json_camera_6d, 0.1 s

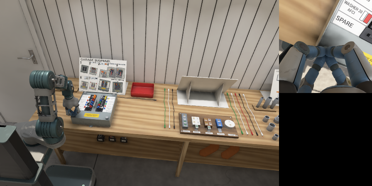R -480 150 1431, -1 76 65, 91 27 -30, 3, tips 0 -11 155, 11 0 155, 0 11 155, -11 0 155. Base. Camera 1939, 1 -76 -65
{"arm": {"position": [-0.480, 0.150, 1.431], "rotation": [0.408, -0.589, 0.697, 0.913, 0.271, -0.304], "gripper": 0.003, "thumb": [0.000, -0.011, 0.155], "index": [0.011, 0.000, 0.155], "middle": [0.000, 0.011, 0.155], "ring": [-0.011, 0.000, 0.155]}, "base": [0.000, 0.000, 0.000]}

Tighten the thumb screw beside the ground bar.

{"arm": {"position": [-0.480, 0.156, 1.438], "rotation": [0.416, -0.587, 0.695, 0.909, 0.277, -0.311], "gripper": 0.000, "thumb": [0.000, 0.007, 0.142], "index": [-0.018, 0.000, 0.132], "middle": [0.000, -0.018, 0.132], "ring": [0.019, 0.000, 0.132]}, "base": [0.000, 0.000, 0.000]}
